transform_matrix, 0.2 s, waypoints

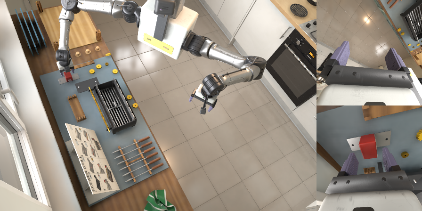R 413 -497 924, 0 0 -100, -82 58 0, 64. L 438 395 1392, 0 0 -100, 0 -100 0, 94. Base. Camera 1155 329 2454, -48 -9 -87, -45 88 16
right matrix: -0.577 -0.817 0.000 0.413 -0.817 0.577 -0.001 -0.497 0.001 0.000 -1.000 0.924; gripper: 0.064
left matrix: 1.000 0.000 0.000 0.438 0.000 -1.000 0.000 0.395 0.000 0.000 -1.000 1.392; gripper: 0.094
base: 0.000 0.000 0.000

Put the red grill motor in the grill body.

right matrix: -0.577 -0.817 0.000 0.413 -0.817 0.577 -0.001 -0.497 0.000 0.000 -1.000 0.920
